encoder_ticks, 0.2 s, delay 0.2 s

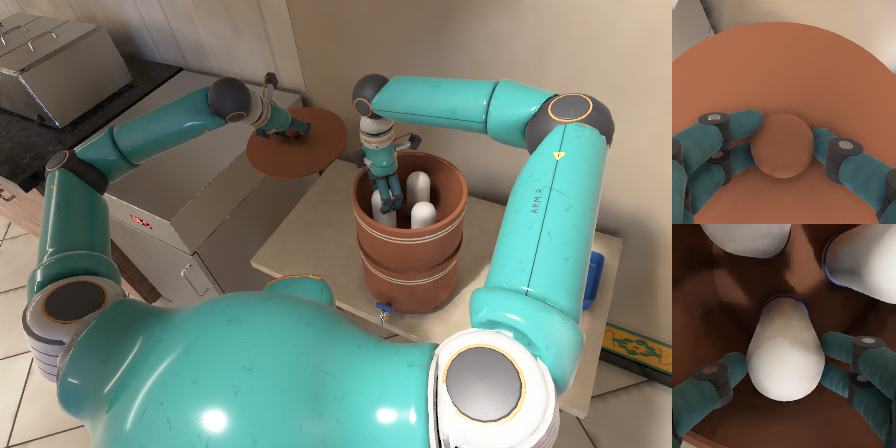R joints 107 43 -86 90 103 -82 -144, 481 -55 327, 0 -1 -100, -85 -53 1, 45, tips 0 -31 146, 12 31 147, -12 30 147. L joints 83 61 -54 109 -122 78 -33, 591 156 411, 66 -11 -74, -17 -99 -1, 27, tips 0 23 145, 12 -21 145, -12 -21 146. Torso joints 474. Base. Camera -101 -178 932, 61 25 -75, 22 -96 -14
3268,2538,1075,3074,3216,1111,413,45,0,-31,146,12,31,147,-12,30,147,2996,2739,1436,3292,662,2936,1671,27,0,23,145,12,-21,145,-12,-21,146,474,0,0,2048

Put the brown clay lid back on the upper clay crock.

3266,2538,1074,3078,3215,1114,417,26,0,3,130,12,4,138,-12,4,138,2998,2740,1437,3296,665,2940,1672,12,0,-8,130,12,4,134,-12,0,138,474,0,0,2048
